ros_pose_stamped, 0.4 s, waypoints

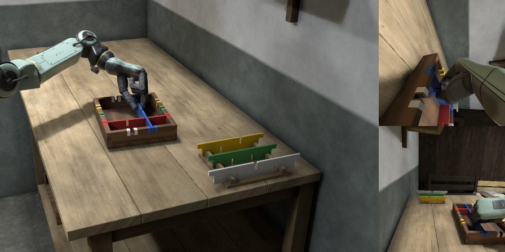R 575 171 52, 9 -64 -76, 99 -4 15, 0, tips 19 43 149, 22 67 151, 8 54 76, -14 52 67. Base. Camera 329 -1229 662, 26 86 -44, 96 -28 3
pose: {position: {x: 0.5752, y: 0.1707, z: 0.0520}, orientation: {x: 0.693, y: 0.633, z: -0.193, w: 0.286}}
gripper: {position: 0.0000}
thumb: {thumb_x: 0.0190, thumb_y: 0.0433, thumb_z: 0.1489}
index: {index_x: 0.0222, index_y: 0.0667, index_z: 0.1506}
middle: {middle_x: 0.0081, middle_y: 0.0545, middle_z: 0.0757}
ring: {ring_x: -0.0136, ring_y: 0.0522, ring_z: 0.0674}
base: {forward: 0.0000, left: 0.0000, turn_left: 0.000}

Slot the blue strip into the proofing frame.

pose: {position: {x: 0.5752, y: 0.1706, z: 0.0520}, orientation: {x: 0.693, y: 0.633, z: -0.193, w: 0.286}}
gripper: {position: 0.0054}
thumb: {thumb_x: 0.0191, thumb_y: 0.0393, thumb_z: 0.1484}
index: {index_x: 0.0212, index_y: 0.0738, index_z: 0.1496}
middle: {middle_x: 0.0081, middle_y: 0.0532, middle_z: 0.0825}
ring: {ring_x: -0.0135, ring_y: 0.0490, ring_z: 0.0751}
base: {forward: -0.0001, left: 0.0000, turn_left: 0.000}
